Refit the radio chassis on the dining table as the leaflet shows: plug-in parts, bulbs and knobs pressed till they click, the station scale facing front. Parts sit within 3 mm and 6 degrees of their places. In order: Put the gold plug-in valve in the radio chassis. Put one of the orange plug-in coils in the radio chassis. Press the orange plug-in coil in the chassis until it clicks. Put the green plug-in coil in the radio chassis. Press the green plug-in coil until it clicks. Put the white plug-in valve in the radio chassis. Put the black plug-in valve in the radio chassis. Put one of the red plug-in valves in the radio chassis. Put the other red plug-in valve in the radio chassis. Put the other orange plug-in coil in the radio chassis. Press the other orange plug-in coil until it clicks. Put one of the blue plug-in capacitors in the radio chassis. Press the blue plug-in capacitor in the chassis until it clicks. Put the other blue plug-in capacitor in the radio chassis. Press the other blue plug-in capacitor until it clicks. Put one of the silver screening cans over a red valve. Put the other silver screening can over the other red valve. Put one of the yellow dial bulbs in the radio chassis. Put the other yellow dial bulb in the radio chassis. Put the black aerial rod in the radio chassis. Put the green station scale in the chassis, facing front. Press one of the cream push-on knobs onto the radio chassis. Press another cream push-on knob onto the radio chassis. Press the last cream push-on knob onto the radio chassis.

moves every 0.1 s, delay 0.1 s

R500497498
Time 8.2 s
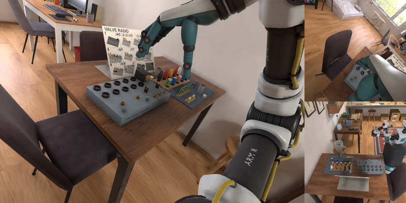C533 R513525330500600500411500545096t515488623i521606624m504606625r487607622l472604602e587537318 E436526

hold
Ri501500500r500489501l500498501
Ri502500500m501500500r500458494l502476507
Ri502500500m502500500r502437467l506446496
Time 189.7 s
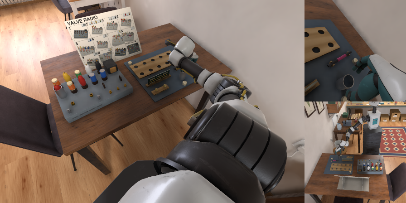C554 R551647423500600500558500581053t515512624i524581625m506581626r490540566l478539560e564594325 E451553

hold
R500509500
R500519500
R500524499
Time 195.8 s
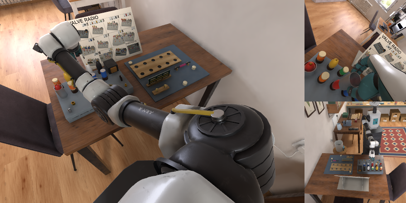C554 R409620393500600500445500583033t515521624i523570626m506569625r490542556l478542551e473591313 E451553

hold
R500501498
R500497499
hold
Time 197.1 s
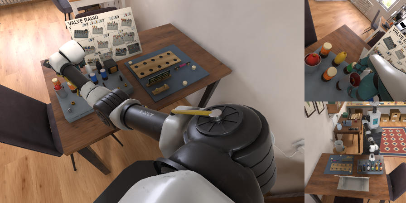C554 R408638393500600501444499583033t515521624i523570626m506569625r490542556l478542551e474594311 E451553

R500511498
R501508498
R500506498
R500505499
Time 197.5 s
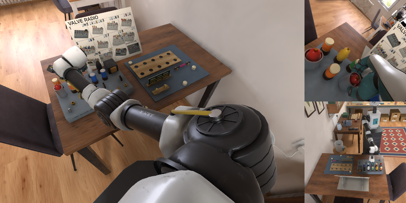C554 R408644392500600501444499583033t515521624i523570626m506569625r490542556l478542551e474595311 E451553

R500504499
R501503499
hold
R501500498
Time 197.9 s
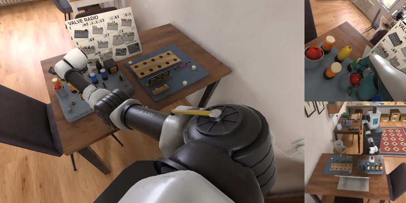C554 R408646393500600501444499583033t515521624i523570626m506569625r490542556l478542551e474595311 E451553

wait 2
Rt500507499i500497499m500496499
Rt500499500i500499500m500499500
Rt500498500i500502500m500502500
Rt500496500i500504500m500504500
Rt500491500i500511500m500512500r500499502l500499501
Rt500492500r500498506l500500503
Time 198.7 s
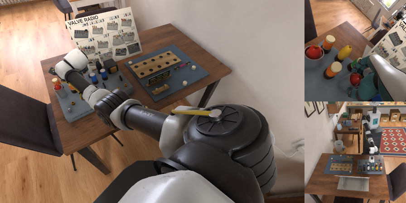C554 R408647393500600501444499583037t515519625i524571626m506571626r490542556l478542551e474595311 E451553

Rt500496500i500506500m500506500r500500505l500499504
Ri500501500m500505500r500500503
Rt500501500r500500502l501498504
Rm500505500r500500502
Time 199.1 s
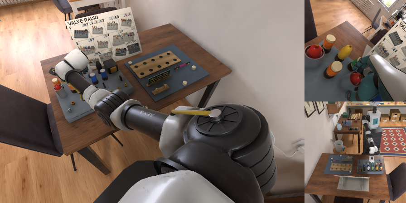C554 R408647393500600501444499583053t515512625i524581626m506578625r490541561l478541555e474595311 E451553

R500488499r500500502l501499503
R501473499m500506500r500500502
R507465499500501500500m501504500r500500502
R518467499500502500500m501500500r500500502l500500501
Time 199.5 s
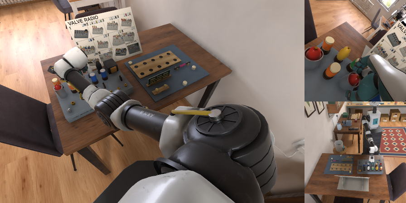C554 R408643392500600501444499583054t515512625i524581626m506582625r490541564l479539559e474595311 E451553

R533479498500505500500m500498500
R546490498500507500500
R555501498500508499500m500498500
R559506499500508499500m500499500
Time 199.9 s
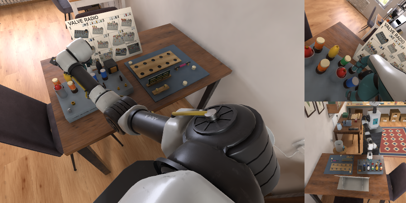C554 R420634392499600501449499586054t515513625i524581626m506582625r490541566l478539560e481603310 E451553

R560509499499509500500
R559510499499509500500
R558509499500508500500
R558509499500508499500
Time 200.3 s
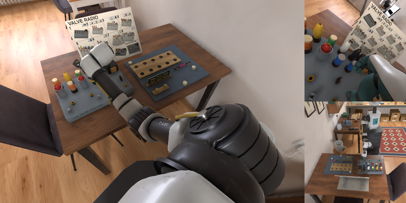C554 R443638392499600501460499592053t515513625i524581626m506581625r490541566l478539560e498615309 E451553

R559509499499509499500
R558509499499509500500
R557509499500508500500
R557509498500508500500
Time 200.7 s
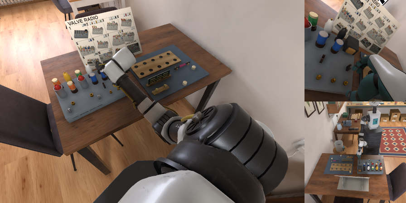C554 R466642393500600501471499596053t515513625i524581626m506581625r490541566l478539560e520620309 E451553

R558509499500509500500
R557509499500509500500
R556511499500508499500
R553515499499507500500
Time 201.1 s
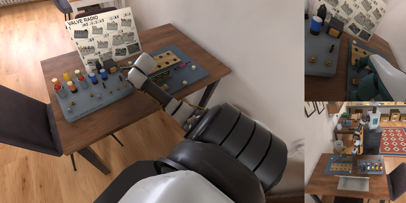C554 R486646393500600501481499598053t515513625i524581626m506581625r490541566l478539560e547617310 E451553

R545519499499507500500
R534521499500505500500
R519516499500503500500
R508508499
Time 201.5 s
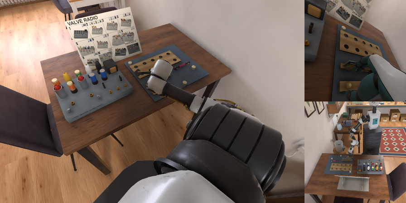C554 R506653392500600500491500600053t515513625i524581626m506581625r490541566l478539560e567607310 E451553

hold
hold
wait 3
R499499500
hold
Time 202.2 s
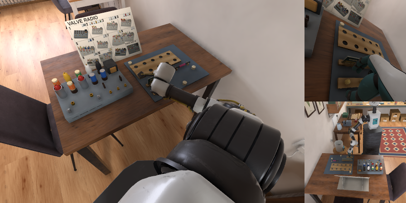C554 R509656392500600500493500600053t515513625i524581626m506581625r490541566l478539560e569606310 E451553

hold
hold
R499505497t500506500i500494500m500494500
R498511495t500512500i500488500m500488500
R498516496t500512500i500488500m500488500
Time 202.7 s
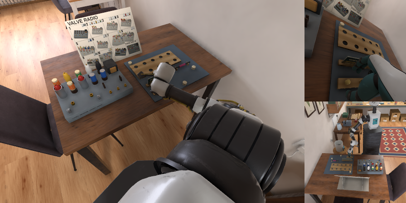C554 R509657392500600500492500600050t515514625i524579626m506580625r490541566l478539560e568607309 E451553

R499516498t500506500i500494500m500495500
R500511499t500504500i500496500m500496500
Rt501502499i500497499
Rt501507498i499495499m500495499r500500499l501500498
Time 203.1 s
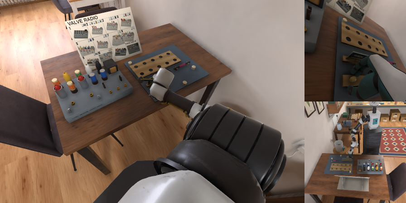C554 R509664391500600500493500600029t515524625i524568626m506569625r490541566l478539560e565611306 E451553

Rt500501500i499500500m500499500r500499500l501500500
Ri500501500
Rt500501501i501497500m500496500r500500501l500500501
Rt500504500m500495500
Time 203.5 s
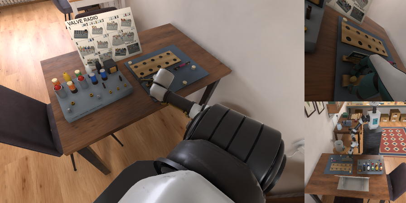C554 R509664391500600500493500600023t515527624i523566625m506566625r490540566l479539559e565611306 E451553

Rt500505500i500496500m500495500
Rt500505500i500496500m500495500
Rt500504500i500496500m500495500
Rt500504500i500496500m500495500
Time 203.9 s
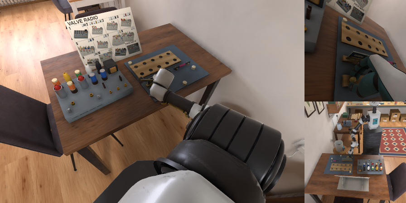C554 R509664391500600500493500600013t515532624i524561625m506560625r490540566l479539560e565611306 E451553

Rt500504500i500496500m500497500
Rt499500500i500495500m500500499
Rt500504499i499499500m500497499
Rt501511496i499497498m499494497r500500498l500500498
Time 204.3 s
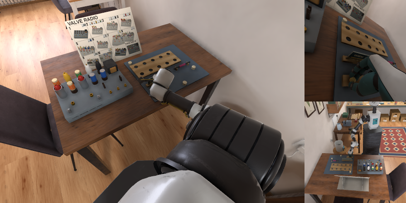C554 R509664391500600500493500600008t515534625i524557626m507557626r490540566l479539560e565611306 E451553

Rt501513496r500500497l501500497
Ri499496498r500500497
R498491499i499495498m500494497r500500497l501501497
R497477499t500509497i498494498r500500497
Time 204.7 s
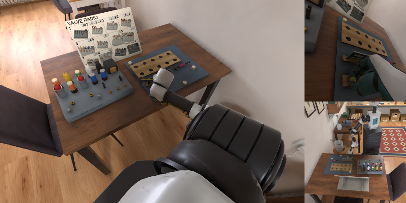C554 R509664391500600500493500600005t516537624i524558625m506556625r490540563l479539557e565611306 E451553

R490470497500497500500m500494498r500500497l500500498
R480473494500492500500r500500497l500500498
R466481490500487500500
R454486487500484499500t500510497r500501497l500501498
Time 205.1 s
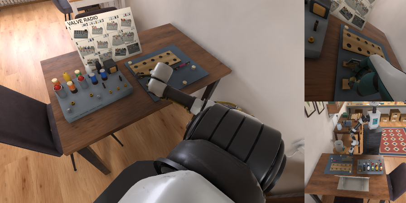C554 R504654390500600500486500599005t516536624i523557625m506556625r490540559l479540554e566608309 E451553

R446489485500481500500
R444489485500480500500
R445490484500480500500r500501499l500501499
R445489484500480500500
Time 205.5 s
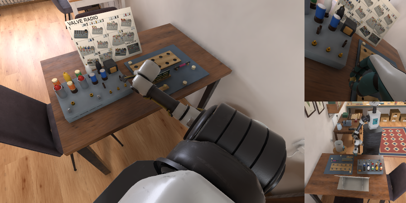C554 R486650385500600500464500593005t515536624i523557625m506556625r490541557l478541552e551618306 E451553

R445489484500480500500
R445489485500480500500r499501499
R444489484500479500500
R445489484500479500500
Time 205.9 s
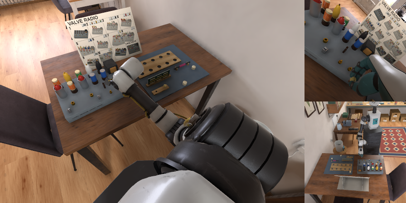C554 R464647379500600500440500580005t515536624i523557625m506556625r490542557l478542551e529624303 E451553

R445489484500480500500
R445489484500480501500
R446490484500480501500
R445491484500480501500
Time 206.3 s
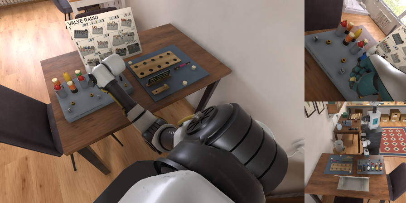C554 R439643373500600500418500557005t515536624i523557625m506556625r489542556l478542551e508622302 E451553

R446493484500480500500
R445494484500480500500
R447494484501480500500t500511496i499494498m500494497
R449495485501481501500t500513496i499493498m500493497
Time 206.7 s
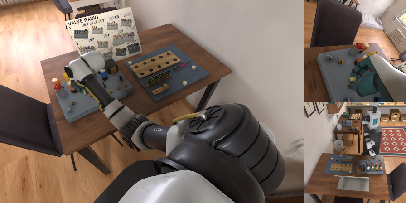C554 R417641367501600500405501532005t515536624i523557625m506556625r489542556l478542551e490615302 E451553

R457499487500484501500t500514495i499492497
R468506490500489501500m500493497
R482515493500493500500
R492523496
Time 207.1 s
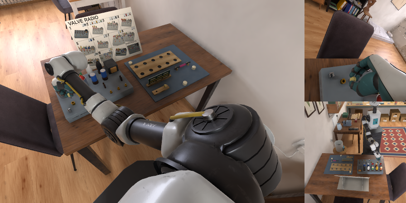C554 R402642362500600500401500512004t515537624i524557625m506555625r489542556l478542551e478606303 E451553

R497521498t500509497i498495498m500495497r500501499l500500499
R500512498
hold
R500498499501500501500m499495498
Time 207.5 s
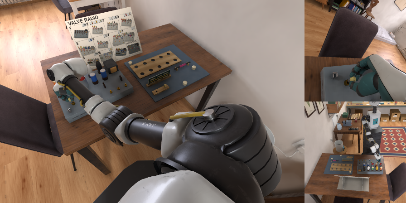C554 R400649362500600500401500510005t515536624i524557625m507556625r490543556l478542551e477605303 E451553

hold
hold
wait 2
R501498498
hold
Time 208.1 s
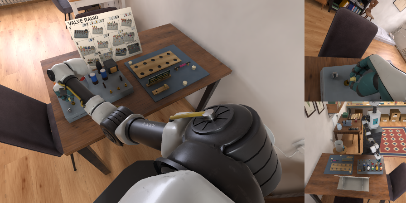C554 R400649362500600500401500510005t515536624i523557625m506555625r490543555l478542550e477605303 E451553

hold
hold
R501498499500500498500
R501498500500500497500
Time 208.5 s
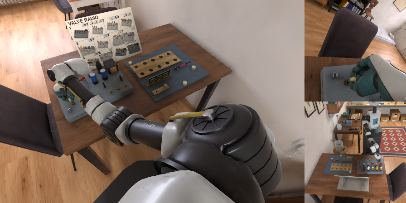C554 R400649362500600500401500510005t515536624i523557625m506555625r490543555l478542550e477605303 E451553

R501499500
R500501499
R501502498
R500503498
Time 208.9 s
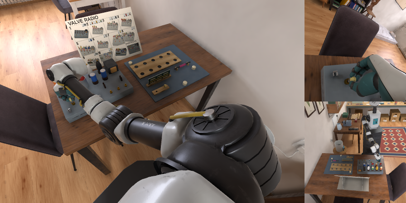C554 R401650362502600500401502510005t515536624i523557625m506555625r490543555l478542550e477604303 E451553

R500503499
R500503499
R501501499
hold
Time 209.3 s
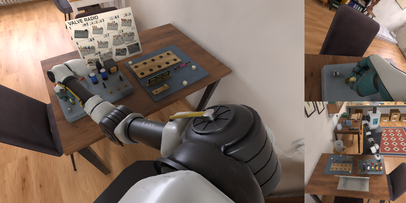C554 R401651362502600500401502510005t515536624i523557625m506555625r490543555l478542550e477604303 E451553

hold
hold
R500504498t500515495i499492497m500493496r500500501l501500501
R501509498t501517494i498490497m500492496
R501512498m500491496
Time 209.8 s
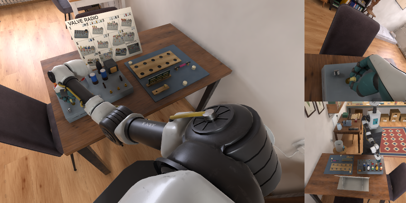C554 R401652362502600500401502510005t515536624i524557625m506555625r490543556l478542551e477605303 E451553

R502513498t501518493r500500499
R503514497t502521492i498489496m500490496
Rt502524490i498488495m499490495
Rt503526489m499489494
